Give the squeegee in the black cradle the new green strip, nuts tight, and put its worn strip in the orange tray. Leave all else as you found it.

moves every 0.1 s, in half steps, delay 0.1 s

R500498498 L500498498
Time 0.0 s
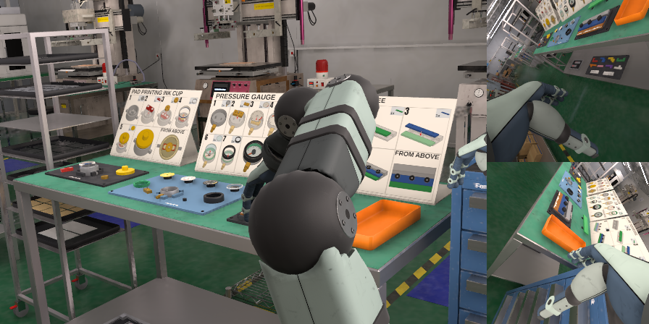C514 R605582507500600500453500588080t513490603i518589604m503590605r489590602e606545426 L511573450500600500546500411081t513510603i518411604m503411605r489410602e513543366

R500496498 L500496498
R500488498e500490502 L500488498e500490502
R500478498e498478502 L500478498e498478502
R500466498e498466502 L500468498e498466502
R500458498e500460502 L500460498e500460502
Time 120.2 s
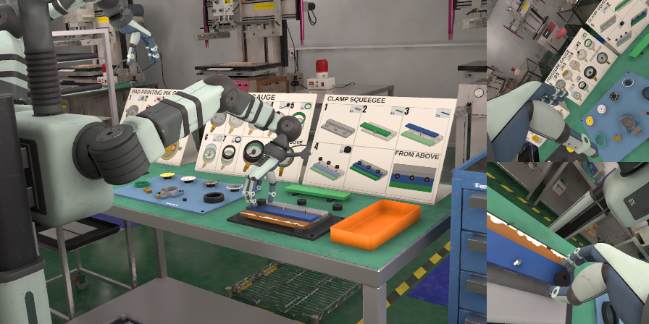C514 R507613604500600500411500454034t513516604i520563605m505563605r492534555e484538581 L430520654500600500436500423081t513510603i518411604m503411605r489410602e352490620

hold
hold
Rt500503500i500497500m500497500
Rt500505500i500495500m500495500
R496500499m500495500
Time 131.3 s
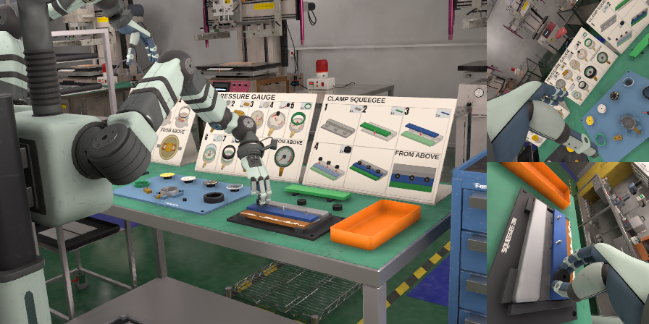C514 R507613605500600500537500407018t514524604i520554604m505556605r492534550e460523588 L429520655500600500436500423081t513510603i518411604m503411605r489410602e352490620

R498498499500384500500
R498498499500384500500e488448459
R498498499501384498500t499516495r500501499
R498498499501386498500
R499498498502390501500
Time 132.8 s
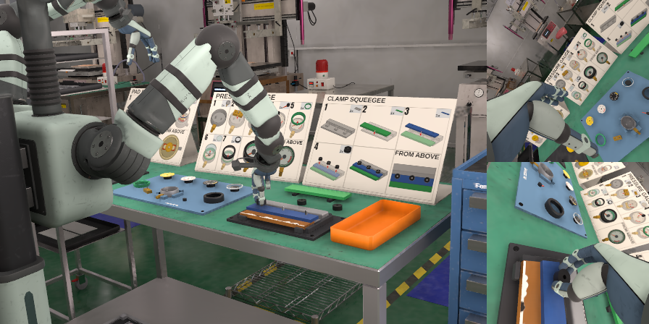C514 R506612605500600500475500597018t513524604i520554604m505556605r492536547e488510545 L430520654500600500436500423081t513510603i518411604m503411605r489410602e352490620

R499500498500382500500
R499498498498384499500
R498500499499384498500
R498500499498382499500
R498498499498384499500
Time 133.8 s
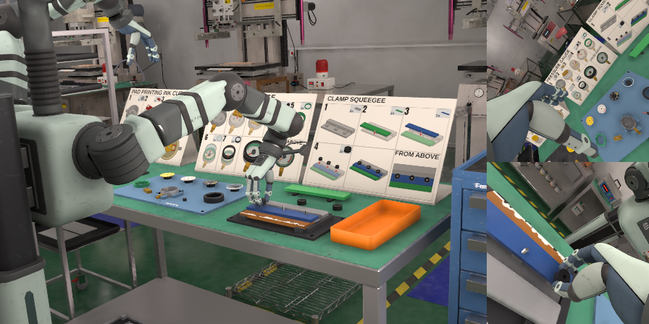C514 R507613605500600500435500424018t513524604i520554604m505556605r492536547e489537574 L429520654500600500436500423081t513510603i518411604m503411605r489410602e352490620

R498496499499424498500e433508562
R498494499498460499500
R499494498e488496507
R500494494e494492500
R497494495e496492499
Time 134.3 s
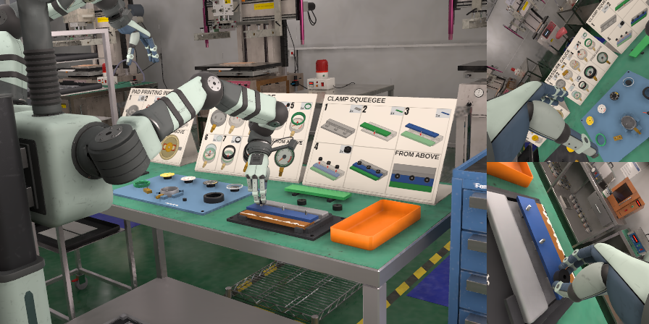C514 R507612605500600500474500403018t513524604i520554604m505557605r492536547e476537587 L429520654500600500436500423081t513510603i518411604m503411605r489410602e352490620

hold
hold
hold
R499492498500532500500
R496484499500564500500
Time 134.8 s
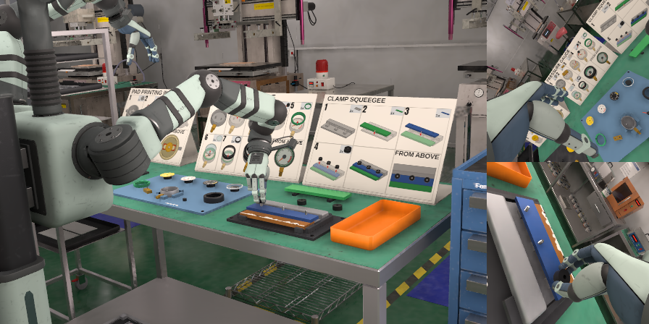C514 R507611605501600500471500404018t513524604i520554604m505557605r492536547e475536587 L429520654500600500436500423081t513510603i518411604m503411605r489410602e352490620

R486482504502590501500
R473486513502606501500
R465492521500612500500
R462496525500614500500
R459498528502614501500
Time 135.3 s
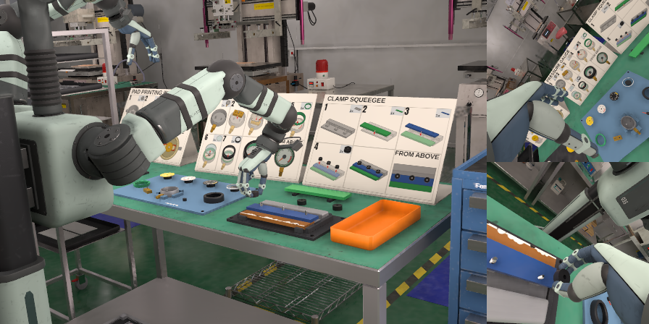C514 R501608609500600500406500465018t513524604i520554604m505557605r492536547e489530570 L430520654500600500436500423081t513510603i518411604m503411605r489410602e352490620

R459498528502614501500t502516495i498495499m500490496
R459498528500616500500
R461500527500614500500
R463510527502616501500
R468520524502614499500
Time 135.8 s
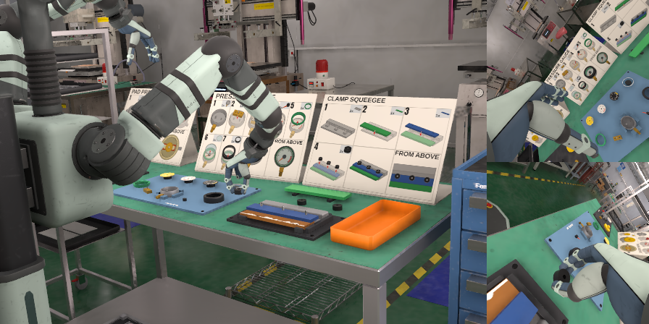C514 R491608617500600499424500565018t514524604i519555605m506556605r492536547e489516555 L429520654500600500436500423081t513510603i518411604m503411605r489410602e352490620

R476530518501614498500
R485538510500614500500t501515495
R493540504500612500500
R498536501501606498500e460498561
R499530502501594498500e453504570
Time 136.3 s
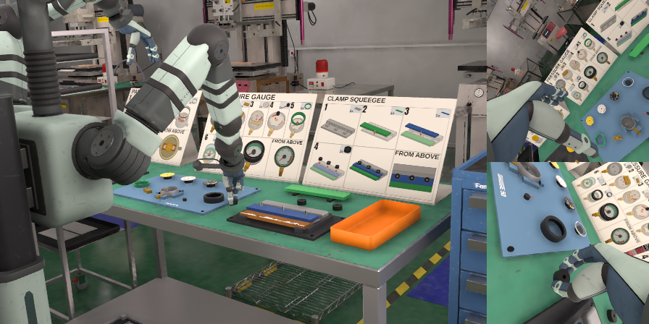C514 R487617620499600499519501598018t514524604i519555605m506556605r492536547e482510556 L429520654500600500436500423081t513510603i518411604m503411605r489410602e352490620

R499524502501580498500
R500516500501550498500
R498510499501520498500
R501506498t500516495i499494498m499490495
hold
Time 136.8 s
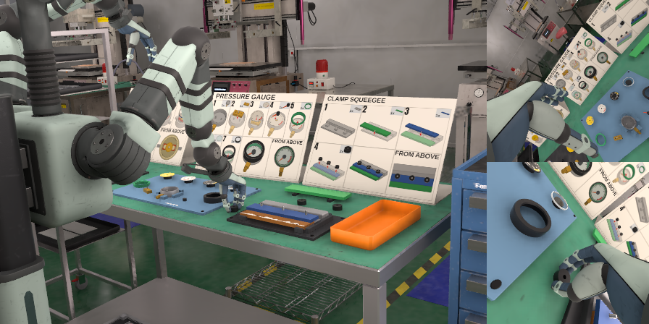C514 R487622620501600501563499578018t514524604i519554605m506556605r492536547e472511570 L429520655500600500436500423081t513510603i518411604m503411605r489410602e352490620

hold
hold
Rt499514496i500495499m500492497
Rt500506499i500498500m500497499
Rt500499500i500501500m500500501
Rm500501500
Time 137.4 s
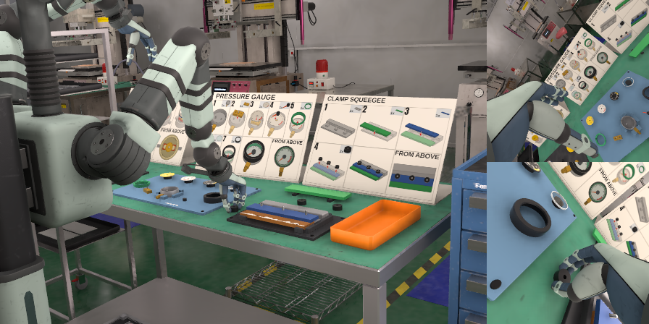C514 R487622620501600501563499578020t514523604i520555605m505557605r492536547e472511571 L429520654500600500436500423081t513510603i518411604m503411605r489410602e352490620

hold
Rt500499500i500501500m500501500
R499498498t500498500i500503500m500502500
R499492498t500493500i500507500m500507500r500499502
R499482498t499489500i500510500m500511500r500499504
R499468498i500509500m500508500r500498505
R504444493r500499505
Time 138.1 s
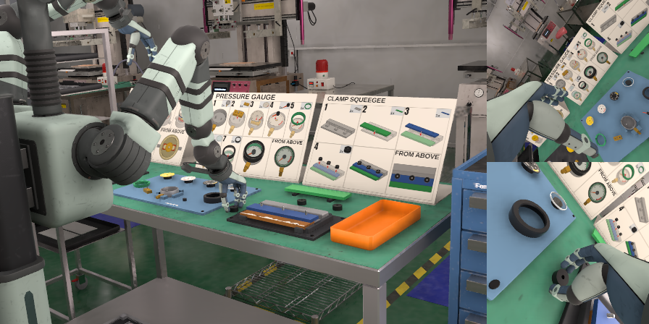C514 R487620620501600500563499578034t514516604i519563605m505564605r492535549e471509569 L429520655500600500436500423081t513510603i518411604m503411605r489410602e352490620

R515426483499500502500r500500504
R545442457r500500503
R573472431498500501500
R589492419
R589500419498500501500
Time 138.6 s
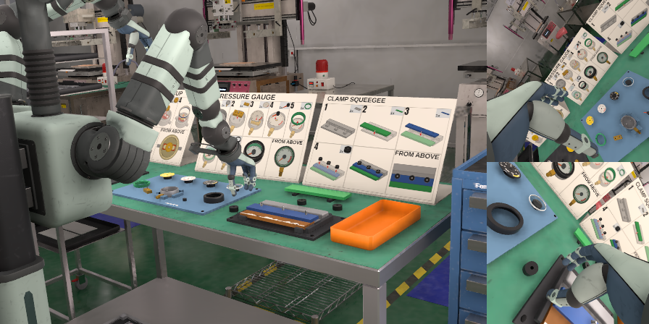C514 R496607612500600499563500578044t513511604i519568605m505568605r492534555e473501552 L429520654500600500436500423081t513510603i518411604m503411605r489410602e352490620

R586504422498500501500
R575508432
R551522452499500502500
R526532472
R510536488498500499500
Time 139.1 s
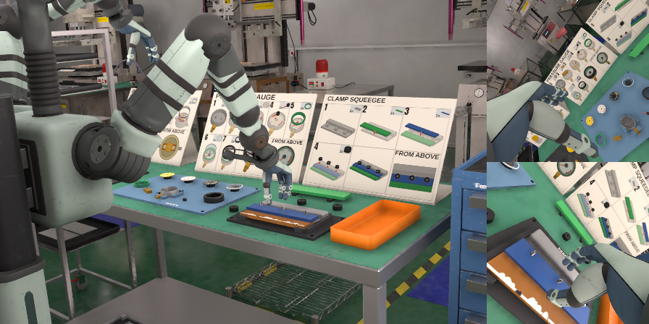C514 R517609594498600498563502578044t513511604i519568605m505568605r492534555e485506534 L429520654500600500436500423081t513510603i518411604m503411605r489410602e352490620

R501530498
R498520501
R498510501
R496506499m500502501
hold
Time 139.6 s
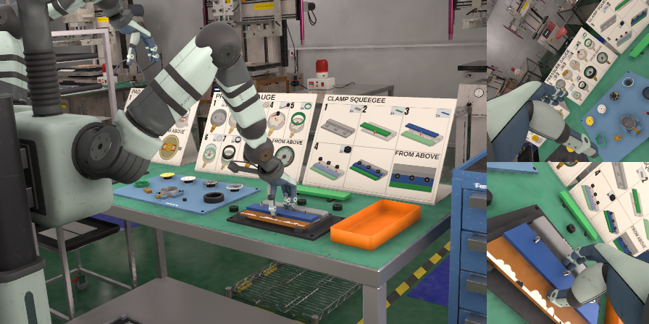C514 R519616592499600498563503578044t513511604i519568605m505566604r492534555e489510535 L429520654500600500436500423081t513510603i518411604m503411605r489410602e352490620

hold
R500504500t500502500i500498500m500500501
R501504502t500505501i500495501m500496501
hold
Rt500505500i500495500m500496500
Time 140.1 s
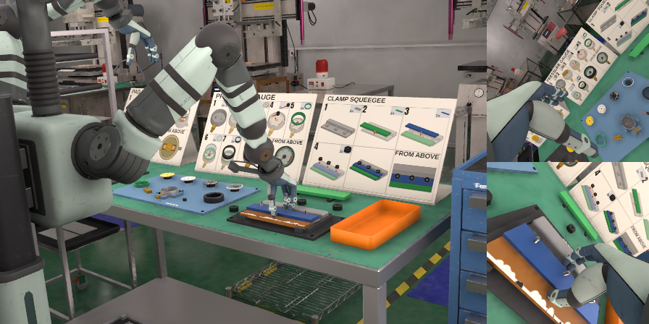C514 R519616593499600498563503578042t513510604i519566605m505564605r492534555e489510536 L429520654500600500436500423081t513510603i518411604m503411605r489410602e352490620

Ri500495500m500496500
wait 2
R498502499t500506500
hold
R498500499t500506500
Rt500507500
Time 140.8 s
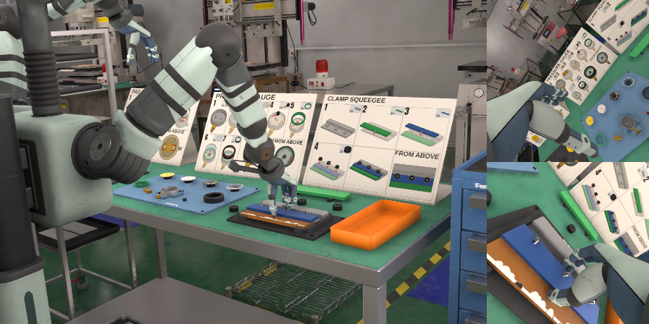C514 R519616593498600497563504578036t512511605i520560606m505560605r492534555e489510536 L429520654500600500436500423081t513510603i518411604m503411605r489410602e352490620

Rt500507500
R498498499
Rt501507499i500496499m500497499
R498494499t501517496i499490498m500492497r500500498
R498492499t502527492i499486496m500487495
R498490499t502527492i499485496m500487495r500500497
R498488499m499486495
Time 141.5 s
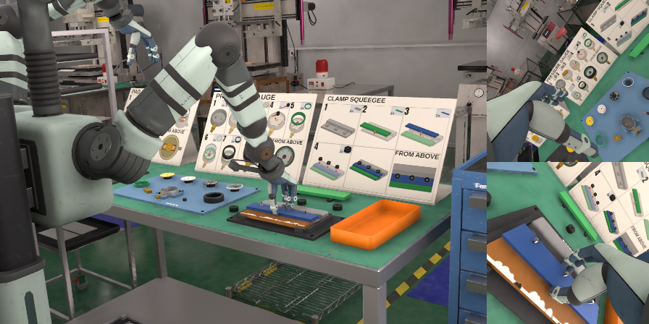C514 R519615593498600497563503578030t512516605i520559605m505559605r492534554e488509536 L430520654500600500436500423081t513510603i518411604m503411605r489410602e352490620

Rt502524493i498486496m499487495r500500498
Rt502521495i498488497m499489497r500500498
R498496499t502517496i499490498m500491498r500500498
Rt501515497i499492498m500493498r500500498
Rt501510498i499494498m500495498r500500498
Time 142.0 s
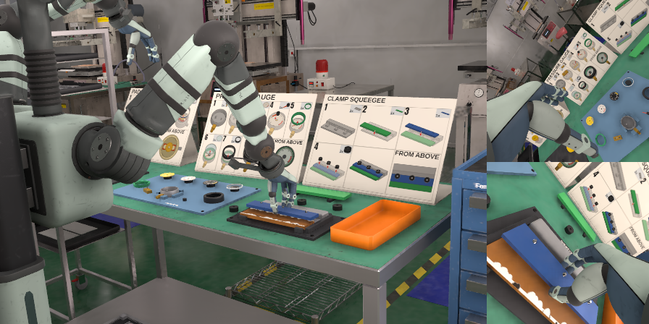C514 R519614593498600497563503578030t513515605i520559606m505559606r492534550e488509535 L430520654500600500436500423081t513510603i518411604m503411605r489410602e352490620

R498494499t500508499i499495499m500496499r500501498
R498492501501500498500m500495499
R498488501t501514498i499492499m500493498
R496484499t502520495i499489497m500490496r499501500e498496493
R496480499t502519496i499490498m500491497r499501499e496494491
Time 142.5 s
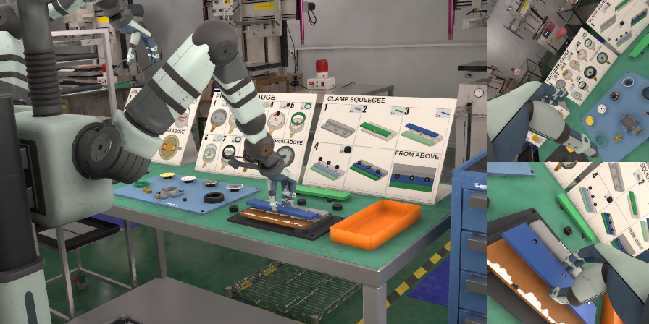C514 R519613593499600498563502578031t512514605i520558606m505559606r492535548e487508535 L430520654500600500436500423081t513510603i518411604m503411605r489410602e352490620

R496480499t501517496i499491497m499492497
R498486499t501516497i499492498m499493498r500501499
Rt501515497
Rt501516497
Rt501517497
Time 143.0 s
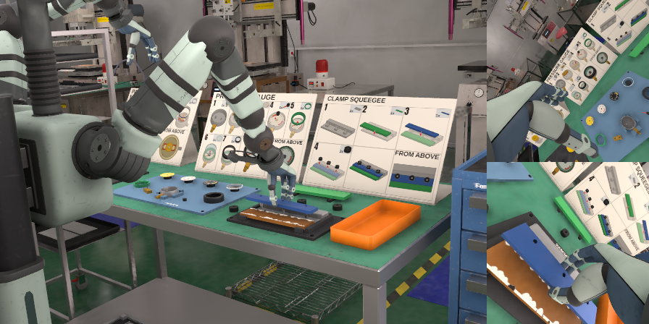C514 R519610593499600498563502578031t512515605i520558605m505558605r491536547e486506533 L429520654500600500436500423081t513510603i518411604m503411605r489410602e352490620

hold
hold
R498496501
hold
Rt501515497m500493497
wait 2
